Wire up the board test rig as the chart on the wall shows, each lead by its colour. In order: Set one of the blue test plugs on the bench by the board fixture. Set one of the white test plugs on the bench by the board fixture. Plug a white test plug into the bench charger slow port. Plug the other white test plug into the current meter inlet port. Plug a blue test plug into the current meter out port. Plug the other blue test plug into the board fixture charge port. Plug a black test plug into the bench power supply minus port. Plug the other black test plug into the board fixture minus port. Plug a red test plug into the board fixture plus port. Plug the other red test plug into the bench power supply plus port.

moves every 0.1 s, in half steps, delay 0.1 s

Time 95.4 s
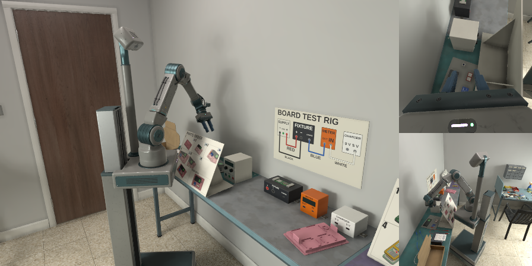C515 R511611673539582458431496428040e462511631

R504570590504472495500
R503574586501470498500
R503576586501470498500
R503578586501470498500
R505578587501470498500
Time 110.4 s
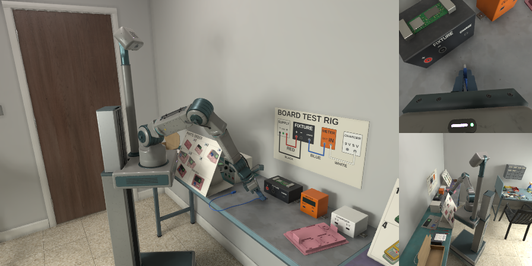C515 R572672553556583499499500400007e495551528

hold
hold
hold
hold
hold
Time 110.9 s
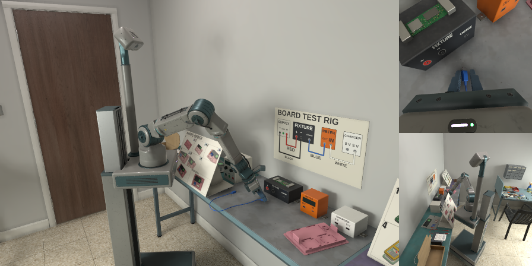C515 R573673553556583499498500400022e497552529

R500480500
R501456502
R503432513500506500500
R503420526500512500500
R507412541500520500500
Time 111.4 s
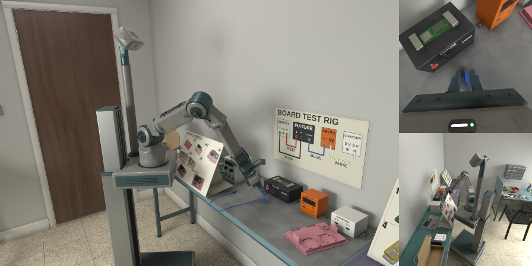C515 R573663554556583498496500400022e495544533

R509408548500526500500
R507408556500528500500
R502412561499528498500e483430597
R492422566498528499500e478442585
R485432568500528500500
